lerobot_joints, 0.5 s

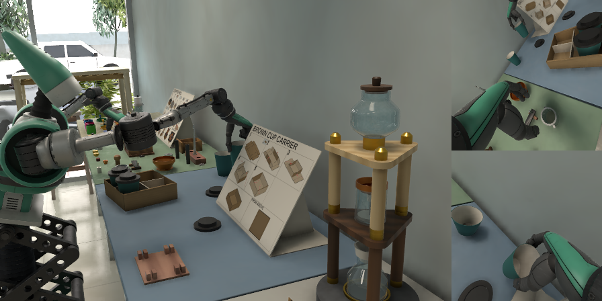R joints 118 19 -87 51 81 -65 20, 767 -103 167, 0 0 -100, 97 24 0, 67, tips 15 4 124, 24 85 126, 6 86 125, -9 41 57, -21 41 52. L joints -13 66 61 136 98 -87 -3, 390 321 151, -1 -1 -100, -84 55 0, 62, tips 15 -8 125, 24 -85 125, 7 -85 125, -10 -40 66, -22 -39 59. Torso joints 114. Base. Camera 189 -1542 557, 33 91 -25, 94 -35 -4
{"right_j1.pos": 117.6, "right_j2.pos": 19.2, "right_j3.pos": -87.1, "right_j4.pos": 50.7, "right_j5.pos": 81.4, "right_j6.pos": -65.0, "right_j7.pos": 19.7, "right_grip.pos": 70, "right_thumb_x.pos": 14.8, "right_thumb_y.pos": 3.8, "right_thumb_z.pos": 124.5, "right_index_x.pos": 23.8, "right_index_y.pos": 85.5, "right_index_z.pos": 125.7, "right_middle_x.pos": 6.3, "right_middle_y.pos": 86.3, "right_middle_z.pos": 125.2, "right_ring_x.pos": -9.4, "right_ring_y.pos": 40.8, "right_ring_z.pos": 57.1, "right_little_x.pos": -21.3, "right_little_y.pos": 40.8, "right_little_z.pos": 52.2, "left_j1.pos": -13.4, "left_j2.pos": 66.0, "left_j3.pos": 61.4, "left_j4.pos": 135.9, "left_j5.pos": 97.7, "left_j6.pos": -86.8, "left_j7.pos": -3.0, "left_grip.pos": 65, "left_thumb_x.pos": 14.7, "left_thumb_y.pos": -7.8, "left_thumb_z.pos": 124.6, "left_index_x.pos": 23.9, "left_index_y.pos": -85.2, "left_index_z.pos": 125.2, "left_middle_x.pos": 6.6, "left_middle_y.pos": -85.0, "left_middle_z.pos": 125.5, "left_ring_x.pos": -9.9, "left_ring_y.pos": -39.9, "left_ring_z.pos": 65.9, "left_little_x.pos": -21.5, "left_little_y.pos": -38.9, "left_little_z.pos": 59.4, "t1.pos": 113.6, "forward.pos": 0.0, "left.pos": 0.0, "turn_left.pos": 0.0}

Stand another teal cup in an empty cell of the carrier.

{"right_j1.pos": 117.8, "right_j2.pos": 38.4, "right_j3.pos": -85.3, "right_j4.pos": 88.1, "right_j5.pos": 84.9, "right_j6.pos": -66.0, "right_j7.pos": 21.2, "right_grip.pos": 55, "right_thumb_x.pos": 15.1, "right_thumb_y.pos": 13.1, "right_thumb_z.pos": 124.7, "right_index_x.pos": 23.4, "right_index_y.pos": 80.2, "right_index_z.pos": 125.7, "right_middle_x.pos": 6.3, "right_middle_y.pos": 81.8, "right_middle_z.pos": 124.5, "right_ring_x.pos": -10.2, "right_ring_y.pos": 42.5, "right_ring_z.pos": 56.1, "right_little_x.pos": -21.4, "right_little_y.pos": 41.6, "right_little_z.pos": 51.1, "left_j1.pos": -13.4, "left_j2.pos": 66.0, "left_j3.pos": 61.5, "left_j4.pos": 135.9, "left_j5.pos": 97.7, "left_j6.pos": -86.9, "left_j7.pos": -3.0, "left_grip.pos": 65, "left_thumb_x.pos": 14.8, "left_thumb_y.pos": -7.6, "left_thumb_z.pos": 124.7, "left_index_x.pos": 23.8, "left_index_y.pos": -85.9, "left_index_z.pos": 125.2, "left_middle_x.pos": 6.7, "left_middle_y.pos": -85.2, "left_middle_z.pos": 125.5, "left_ring_x.pos": -9.9, "left_ring_y.pos": -39.8, "left_ring_z.pos": 65.8, "left_little_x.pos": -21.3, "left_little_y.pos": -38.8, "left_little_z.pos": 59.4, "t1.pos": 113.1, "forward.pos": 0.1, "left.pos": 0.0, "turn_left.pos": 0.0}
